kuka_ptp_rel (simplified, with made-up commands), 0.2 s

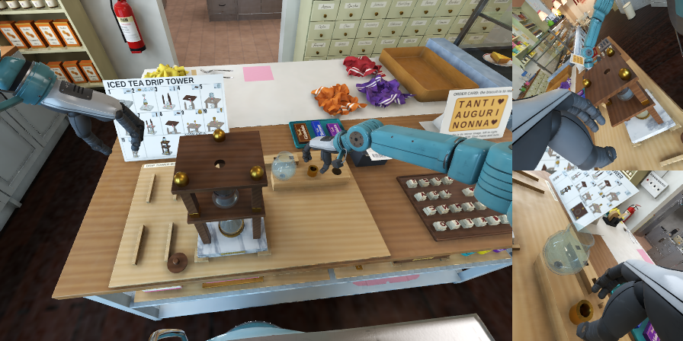R joints 69 39 -93 64 84 -29 -5, 590 -252 868, -1 0 -100, 86 50 -1, 50, tips 15 14 124, 24 80 125, 7 80 125. L joints 94 60 -86 99 114 -65 -40, 466 231 1123, 0 0 -100, -26 97 0, 36, tips 16 -21 124, 24 -72 125, 6 -72 125. Torso joints 392. Base. Camera 118 -7 1443, 63 -6 -78, -10 -100 0

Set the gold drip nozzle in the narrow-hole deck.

R: PTP_REL {A1 -0.21, A2 -0.24, A3 0.08, A4 -0.42, A5 0.15, A6 0.12, A7 -0.30}
R: GRIP(50.6)
L: PTP_REL {A1 -0.02, A2 -0.04, A3 0.00, A4 -0.10, A5 0.03, A6 -0.01, A7 -0.07}
L: GRIP(35.5)
